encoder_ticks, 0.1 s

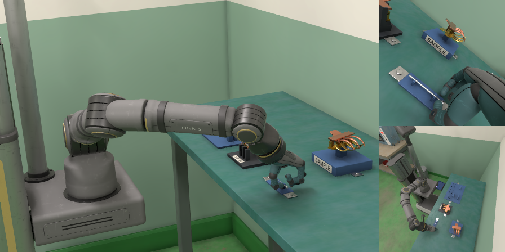R joints 94 62 73 67 -28 61 -38, 429 -382 807, 0 17 -99, 100 1 0, 5, tips 14 27 91, 15 52 92, 5 37 62. Torso joints 357. Base. Camera -163 -1524 1399, 30 90 -32, 94 -33 -5
3119,2756,2875,2815,1732,2743,1617,5,14,27,91,15,52,92,5,37,62,357,0,0,2048

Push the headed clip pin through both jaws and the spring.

3119,2757,2875,2815,1732,2743,1616,1,14,31,91,15,49,92,5,37,63,357,0,0,2048
